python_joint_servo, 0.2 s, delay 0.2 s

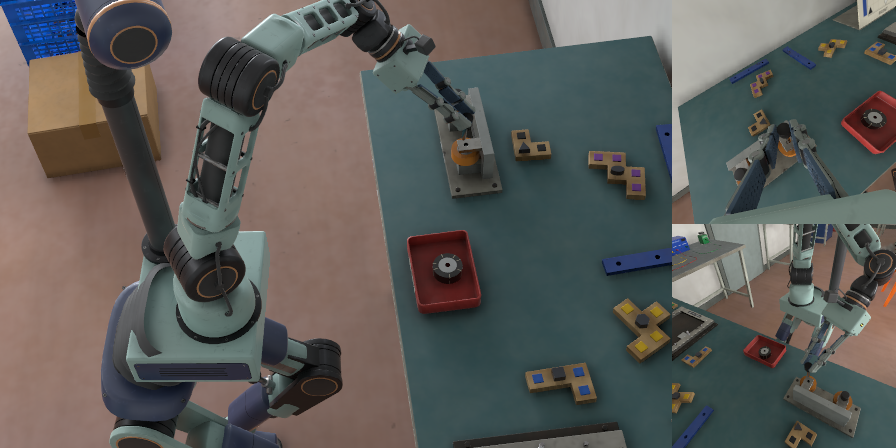R joints -30 16 32 107 -59 63 105, 456 315 990, 66 -18 -72, -27 -96 0, 21. Torso joints 222. Base. Camera 393 -1028 2455, -8 60 -80, 100 4 -7
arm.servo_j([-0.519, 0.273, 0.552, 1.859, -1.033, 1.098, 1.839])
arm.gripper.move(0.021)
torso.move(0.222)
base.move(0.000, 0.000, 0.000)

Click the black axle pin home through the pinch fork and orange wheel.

arm.servo_j([-0.571, 0.297, 0.542, 1.899, -1.151, 1.120, 1.967])
arm.gripper.move(0.000)
